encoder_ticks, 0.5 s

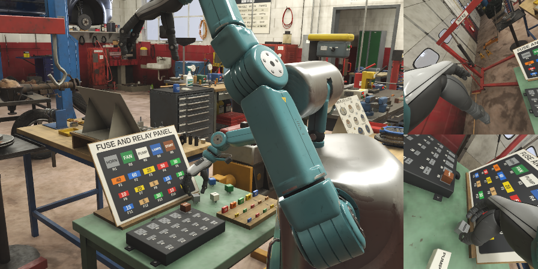R joints 83 89 -92 84 122 -45 -53, 449 -530 52, 2 0 -100, 86 51 2, 40, tips 15 19 124, 24 74 125, 7 74 125. L joints 155 -20 -63 11 71 -108 32, 454 -19 608, 10 0 -100, -100 0 -10, 96, tips 15 12 123, 21 -106 124, 4 -106 125. Torso joints 295. Base. Camera 171 824 639, 18 -95 -25, -98 -19 2
2989,3062,1006,3001,3436,1532,1449,40,15,19,124,24,74,125,7,74,125,3816,1819,1329,2175,2860,820,2407,96,15,12,123,21,-106,124,4,-106,125,295,0,0,2048

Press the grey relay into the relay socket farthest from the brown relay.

2971,3054,997,2990,3457,1554,1424,30,15,24,124,24,67,125,7,68,125,3816,1819,1329,2175,2860,820,2407,96,15,12,123,21,-106,124,4,-106,125,295,0,0,2048
